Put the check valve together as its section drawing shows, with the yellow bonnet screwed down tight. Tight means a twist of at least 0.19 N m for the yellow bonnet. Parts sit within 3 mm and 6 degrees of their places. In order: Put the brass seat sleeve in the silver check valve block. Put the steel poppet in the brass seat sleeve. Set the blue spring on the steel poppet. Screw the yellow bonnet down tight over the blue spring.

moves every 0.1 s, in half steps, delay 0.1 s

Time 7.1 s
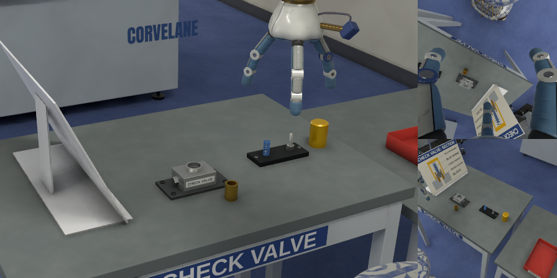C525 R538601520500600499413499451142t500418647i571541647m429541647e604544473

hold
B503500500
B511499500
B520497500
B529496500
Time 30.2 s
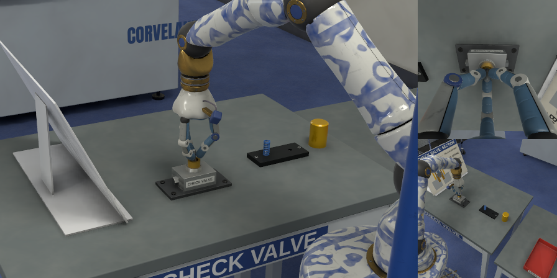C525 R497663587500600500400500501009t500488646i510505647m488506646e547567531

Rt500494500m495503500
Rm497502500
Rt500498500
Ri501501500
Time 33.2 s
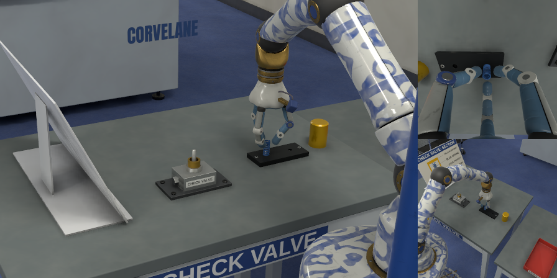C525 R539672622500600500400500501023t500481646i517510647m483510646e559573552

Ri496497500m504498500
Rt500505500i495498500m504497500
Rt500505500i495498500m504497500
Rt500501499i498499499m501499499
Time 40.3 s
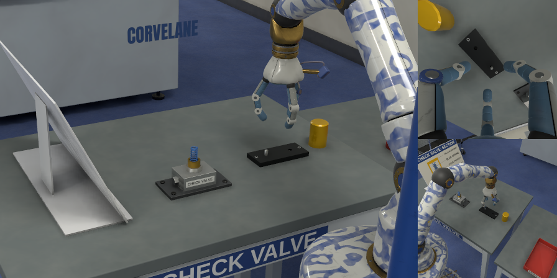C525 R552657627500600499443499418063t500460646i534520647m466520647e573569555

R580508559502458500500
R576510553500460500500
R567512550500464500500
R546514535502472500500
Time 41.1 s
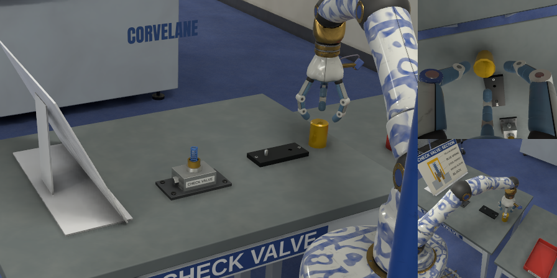C525 R574661644500600500483500401063t500460646i534520647m466520647e584579566

hold
R498508504
R499518508
R498528506500498502500e493514509
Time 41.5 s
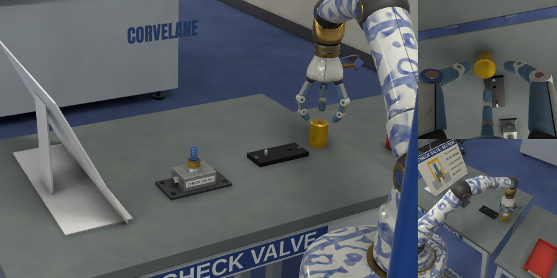C525 R574663645501600500483500402063t500460646i534520647m466520647e584580567

R498532502t500502500i498499500m502498500
R498528500t500508500i493496500m507496500
R502522500t500511500i490494500m510494500
R502512500t500511500i490494500m510494500
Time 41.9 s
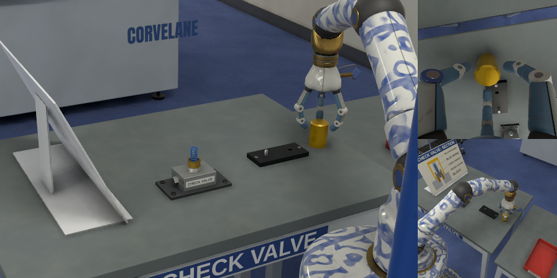C525 R573669645500600500484500401054t500465646i530517647m469518647e583582568

Rt500503500i499499500m502499500
Rt500506498i492495497m508495497
Rt500515494i481489491m519489491
Rt500523489i471484483m529483483
Rt500523489i472484483
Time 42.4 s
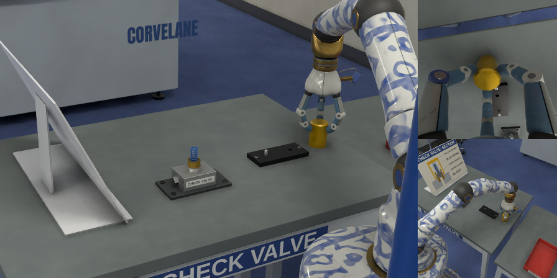C525 R573670645500600500484500401038t500473646i523513646m476514646e583582568

hold
Rt500522490i473484484
R500496500
R496486496500498500500
R487476489500496500500
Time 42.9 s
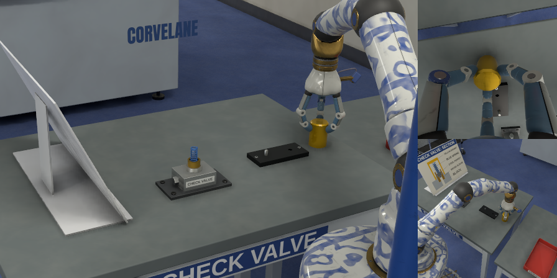C525 R573670645500600500484500401038t500473645i523513645m476514646e583582568

R464468472500488500500
R441466456498480500500
R426468445498478500500
R422472441500476500500
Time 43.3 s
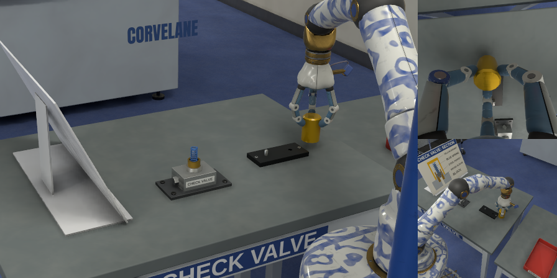C525 R564663638500600500495500400038t500473645i523513645m476514646e579574561

R420472439500474500500
R418474439498474500500
R420474441498474500500
R420474439498476500500
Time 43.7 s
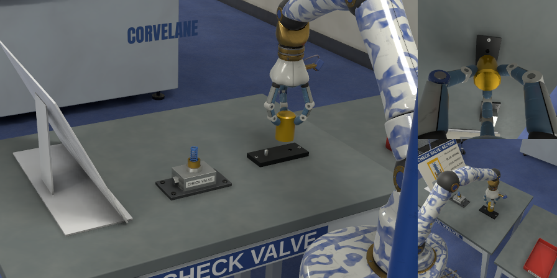C525 R546657624500600500515500401038t500473645i523513645m476514646e574566552

R420474437498476500500
R420476439500474500500
R418474441500474500500e472486468
R420474439498474500500
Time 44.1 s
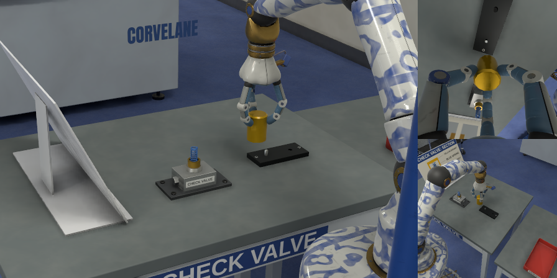C525 R528652610500600501534501406038t500473645i523513645m476514646e569562544

R418474439498474500500
R420476441500476500500
R420476441500476500500
R422478443498476502500
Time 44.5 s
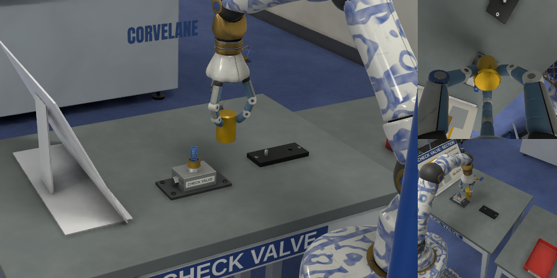C525 R510646596501600501551500414038t500473645i523513645m476514646e563561539

R439486452498478500500
R456496465500482500500
R475518482500490502500
R492536495498496502500
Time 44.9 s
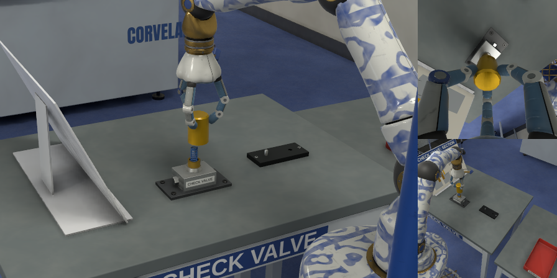C525 R498645587500600500564500423038t500473645i523513645m476514646e559563538

R500540500
R502532500500500500500
R502516500
hold
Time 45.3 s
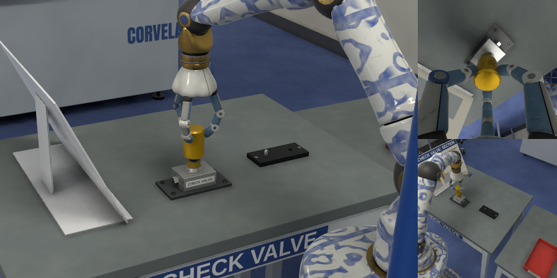C525 R497653586500600500564500424038t500473645i523513645m476514646e558564540

hold
hold
R500508502
R502518502
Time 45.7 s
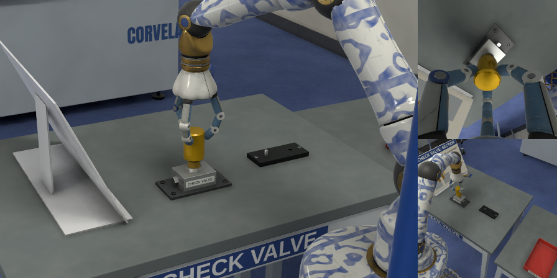C525 R497653587500600500564500424038t500473645i523513645m476514646e558564540

R502520502
R500518500
R500516500
R500512500
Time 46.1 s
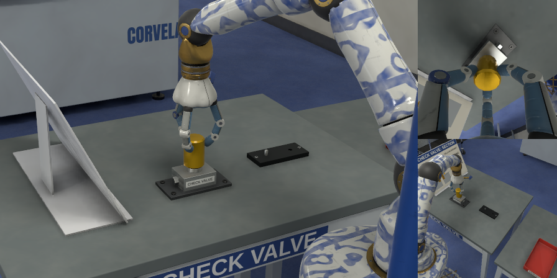C525 R497658587500600500564500423038t500473645i523513645m476514646e557566541

R500508500
R500506500
R500504500
hold
hold
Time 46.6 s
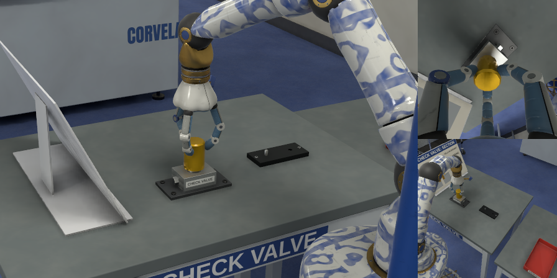C525 R498659587500600500564500423038t500473645i523513645m477514646e557566541

R500504500500542500500
R500504500500586500500e483498481
R500502500500602500500
R500502500500604500500
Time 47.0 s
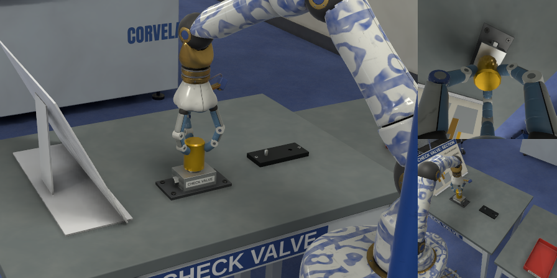C525 R497659587500600500518500402038t500473645i524513645m477514645e555565538

R500502500500604500500
R500502500502602500500
R500502500502602500500
R500502500500604502500m527482483
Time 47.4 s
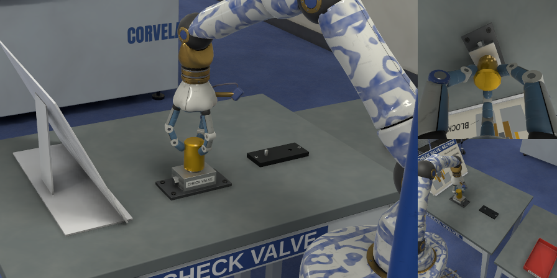C525 R497659587500600500443500418038t500473645i523513645m477514645e552565535

R500502500500604502500e481504479
R500502500500602500500
R500502500500602500500
R500502500502604500500
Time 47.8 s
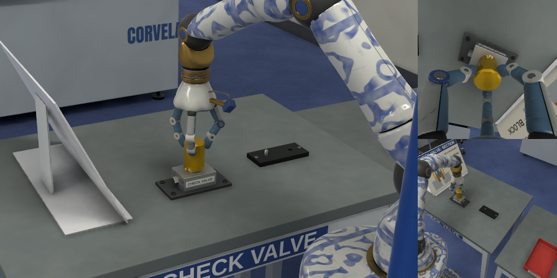C525 R497659587500600500402500482038t500473645i523513645m477513645e548566531

R500502500502604500500
R500500500500602502500
R502500500500602502500
R502500500502602500500e479508479
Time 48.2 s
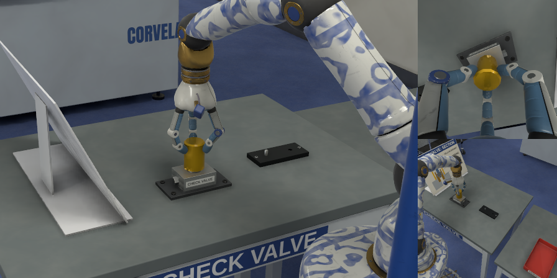C525 R497659587500600500418500558038t500473645i523513645m477514646e545567528

R500500500502602500500
R500500500502602502500
R502500500502602502500
R502500500502602500500
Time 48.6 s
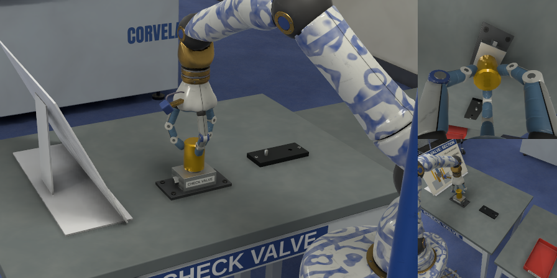C525 R497660587500600500484500599038t500473645i523513645m477514646e540569524

R502500500500602500500
R502500500500600500500e477514479
R500498500502600500500
R500498498502602500500
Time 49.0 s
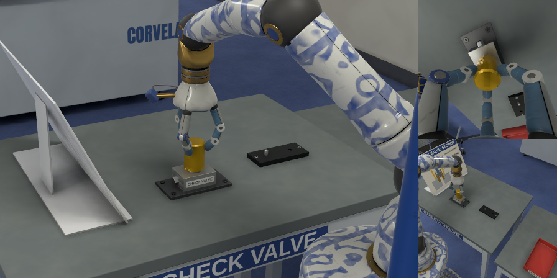C525 R497660587500600500558500581038t500473645i523513645m477514646e536572520

R502498500502602500500
R502498500502602500500
R502498498502602500500
R500498498502602500500e477520481
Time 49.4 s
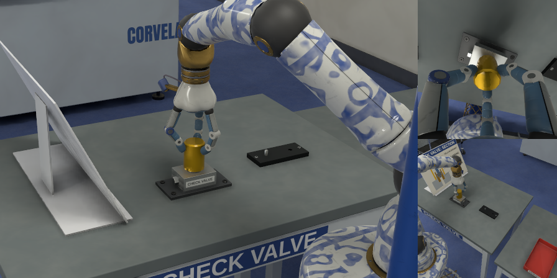C525 R497660587500600500599500516038t500473645i524513645m477513645e532575517

R500498500502600500500
R500498500502600500500
R502498500502602502500
R502498498500594502500
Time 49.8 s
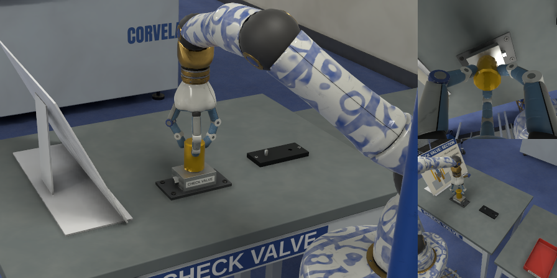C525 R497660587500600500581500441038t500473645i523513645m477513645e527579513

R500498500500558500500e486518493
R500496500
hold
R500498500500500500500
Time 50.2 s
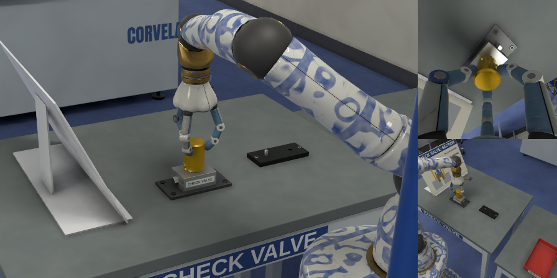C525 R497660587500600500563500423038t500473645i523513645m477513645e526581512

hold
Rt500517493i479488490m521486489
Rt500506498i493496497m507495497
Rt500499500i501500500m499500500
Rt500499500i501500500m499500500
Rt500498500i501501500m499501500
Rt500498500i501501500m499501500
Rt500496500i504502500m496502500
Rt500496500i504503500m495502500
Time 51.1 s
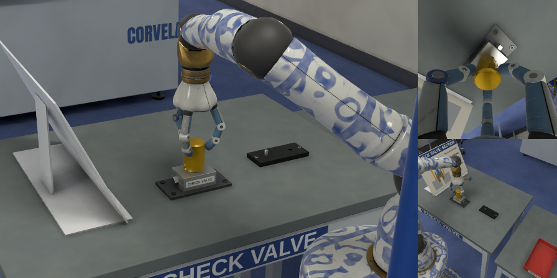C525 R497660587500600500563500423046t500469646i527515646m474515646e526581512

hold
Rt500498500
R502500500500492500500t500499501
R502500500500454500500t500499501m500501501
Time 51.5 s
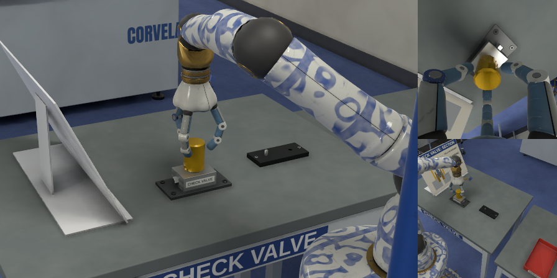C525 R497660587500600500565500424053t500465646i530517646m470517646e526581512

R500500500500414498500i501500500
R500498500498396498500
R500498500498392498500
R500498500500392500500e517482511
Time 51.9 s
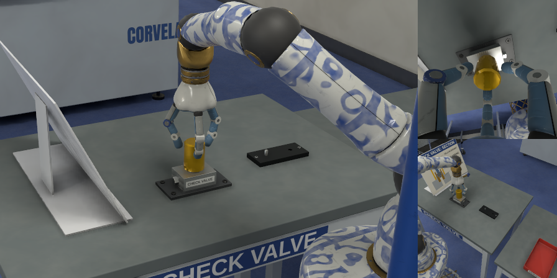C525 R497660587501600500599499488055t500465647i531517646m470518647e530576516

R500500500500392500500
R500500498498392498500
R502498500498394500500
R500500500498394500500
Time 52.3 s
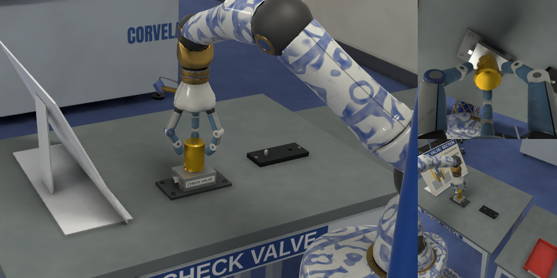C525 R497660587500600500575500566055t500465647i531517646m470518647e535572519

R500500500500392498500
R500500502500392498500e517488513
R500500502498394500500
R500500500498394500500
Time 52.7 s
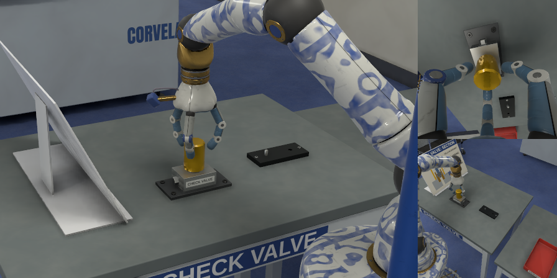C525 R497660587500600500502500600055t500465647i531517646m470518647e539570523

R502498500498392500500
R500498498498392498500
R500500500500394498500e515496513
R500500500500394500500
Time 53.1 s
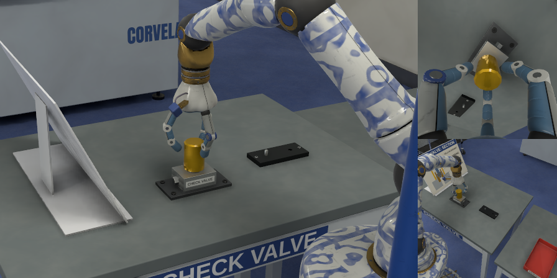C525 R497660587500600500427500569055t500465647i531517646m470518647e543568527

R500500500498392500500
R500500500498392498500
R500500500500392498500
R500500500500392500500e513496513
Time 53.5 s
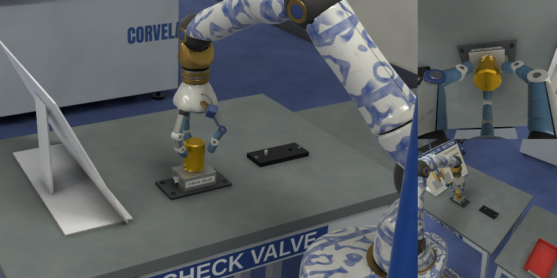C525 R497660587500600500400500492055t500465647i531517646m470518647e548566531

R500500500498394500500
R500500500498394498500
R500498500500392498500
R500498500500392500500
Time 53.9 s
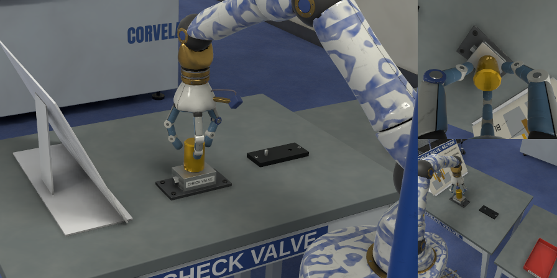C525 R497660587500600500439500421055t500465647i531517646m470518647e551566534

R500500500500394500500
R500500500498394500500
R500500500498392498500
R502500500500392500500e511500513
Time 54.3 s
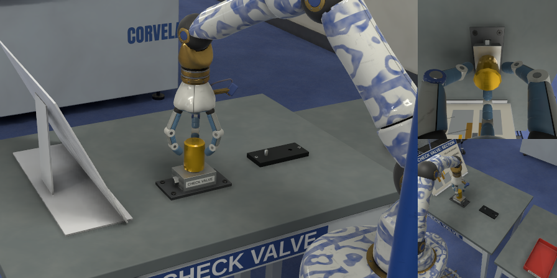C525 R497660587500600500518500402055t500465647i531517646m470518647e555566539

R502500500500400500500t500503500i498499501m503498500
R500500500500434500500t500509500i493496501m508495500
R500500500500472500500t500512500i490494500m510494500
R500500500500492500500t500504499i495497498m505497498
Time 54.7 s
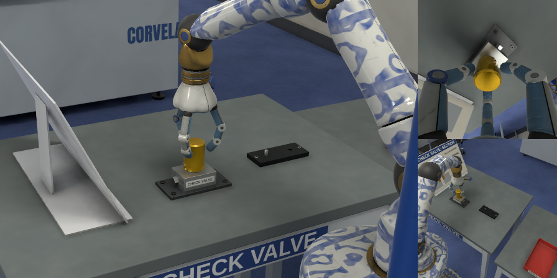C525 R497660587500600500564500423042t500472647i526515647m475515647e557566541

Rt500511495i486492493m515491493
Rt500520491i476486487m525485486
R500498500500508500500t500525488i471483483m530483482
R500496500500544500500
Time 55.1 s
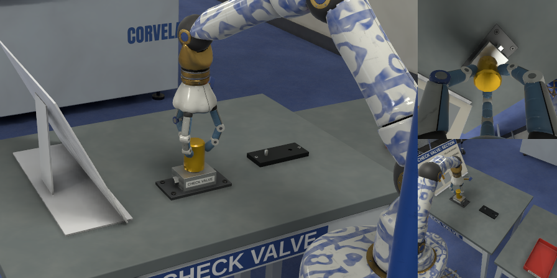C525 R497660587500600500563500422038t500473646i524513646m477514646e556566541

R500496500500582500500
R502496500502598502500t500523489m529482482
R502496498502602502500
R502496500500602500500
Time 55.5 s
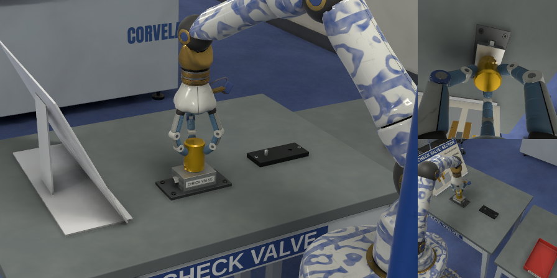C525 R497660587500600500498500400038t500473646i524513646m477514646e554566538

R500496500500602500500
R500496498502602500500e480500477
R502496498502602502500
R500496498500600502500
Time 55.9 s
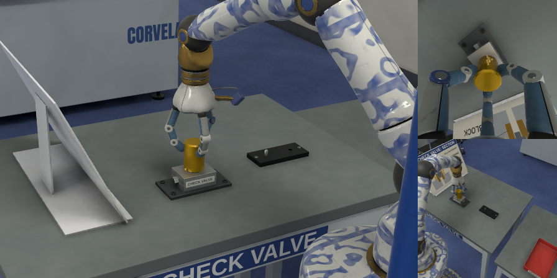C525 R497660587500600500427500431038t500473646i524513646m477514646e550566534

R500496500500600500500
R500496498500602500500
R500496498502602502500
R500496498502602500500i471485484m528482482e480504477
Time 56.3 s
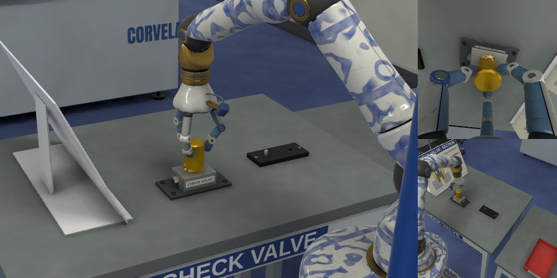C525 R497660587500600500400500503038t500473646i524513646m477514646e547566530

R500496500500602500500
R500496500502602502500
R500496500502602502500
R500494500502600500500
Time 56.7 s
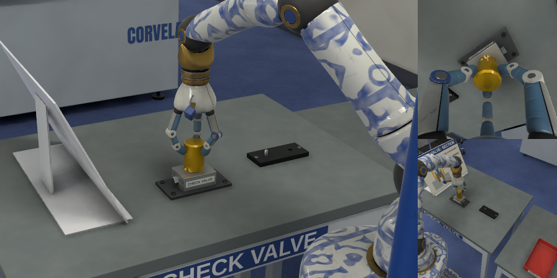C525 R497660587500600500432500573038t500473646i524513646m477513646e543568527

R500494500502600500500e479508479
R500496500502602502500
R500494500502602502500
R500494500502602500500
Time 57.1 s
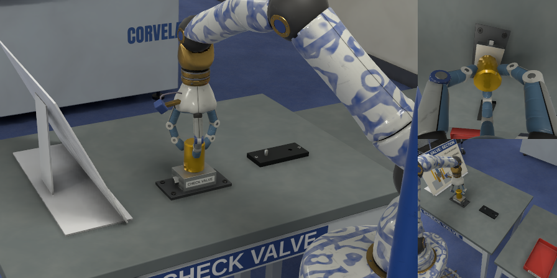C525 R497660587500600500503500600038t500473646i524513646m477513646e539570523

R500494500502602500500
R500494500502602502500e479514481
R502494500502602502500
R502494500502600500500
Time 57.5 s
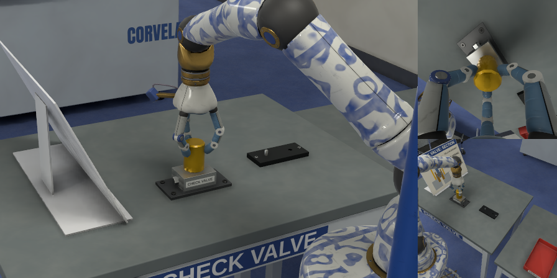C525 R497661587500600500573500568038t500473646i524514646m477513646e534573519

R502494500500600500500
R502494500500602500500
R502494500502602500500e477520481
R502494500502602500500
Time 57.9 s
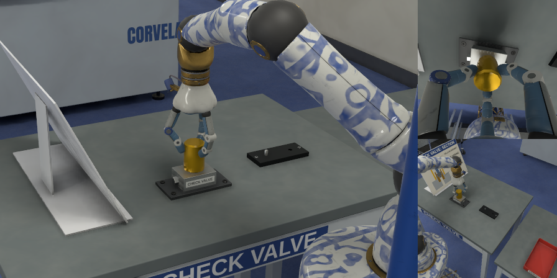C525 R497661587500600500600500496038t500473646i524513646m477513646e530577516

R502494500502602500500
R502494500502602500500
R502494500500594502500
R502494500500558502500
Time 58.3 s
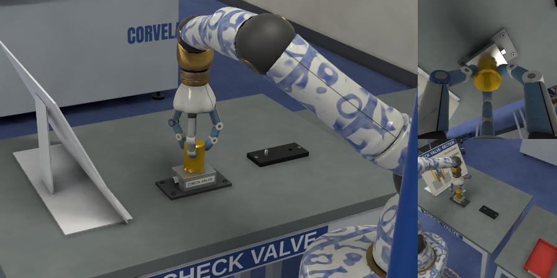C525 R497661587500600500570500428038t500473646i524513646m477513646e526581513

hold
hold
hold
Rt500512496i485492494m516490493
Rt500501500i499500500m501500500
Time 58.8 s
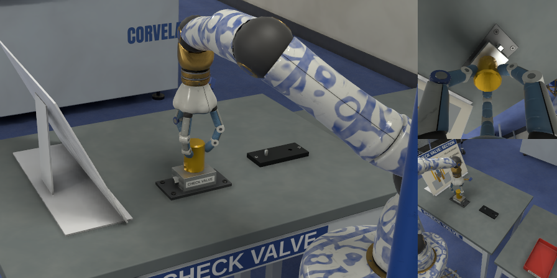C525 R497661587500600500564500423038t500473646i524514646m477513646e526581513

Rt500499500i501500500m499500500
Rt500499500i501501500m499501500
Rt500499499i501501499m499501499
Rt500498499i502501499m499501499
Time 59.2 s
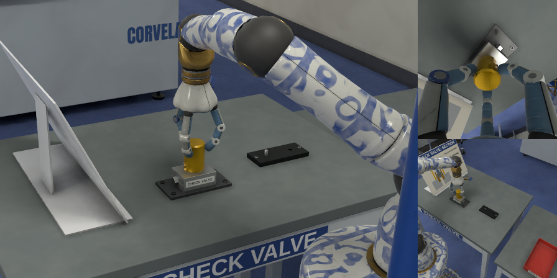C525 R497660587500600500564500423044t500470646i526515646m474515647e526581513

Rt500494499i505503500m495503499
Rt500494500
Rt500496501m497502501
hold
R500498500500476498500
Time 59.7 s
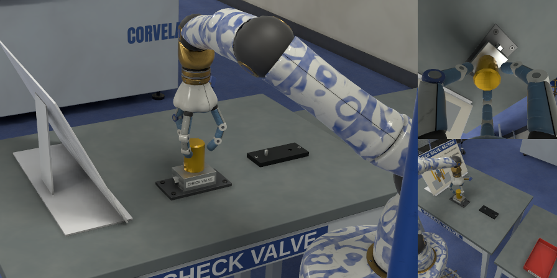C525 R497660587500600500564500423054t500464646i530517646m469518646e526581513

R500498500500432498500e508490505
R500500500500402500500
R500500500498394500500
R502500500498392498500
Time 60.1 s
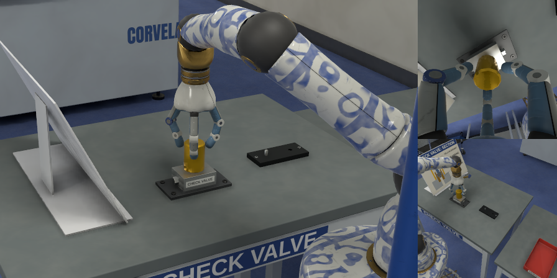C525 R497660587500600500595500468054t500464647i530518646m470518647e529577515

R500500500500392498500e517482511
R500498500500392500500
R500498500500392500500
R502500500498392498500
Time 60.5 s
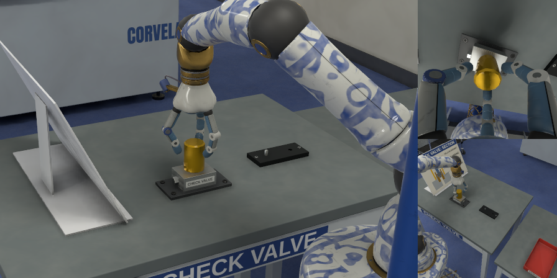C525 R497660587500600500587500549054t500464647i530518646m470518647e534573518

R500500500498394498500e519488517
R500500500498394500500
R500498500498392500500
R500498502500392500500
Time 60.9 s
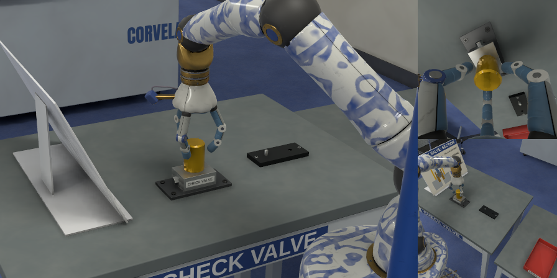C525 R497660587500600500523500597054t500464647i530518646m470518647e538570523

R500500500500394500500e517490513
R502500500498394498500
R500500500498392498500
R500500500500392500500
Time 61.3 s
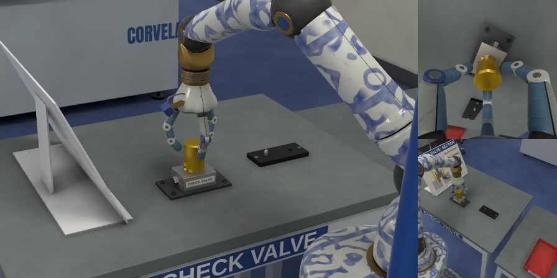C525 R497660587500600500443500582054t500464647i530518646m470518647e543568526

R500500500500394500500
R500498500498394498500
R500500500498392498500e513498515
R500500500500392500500
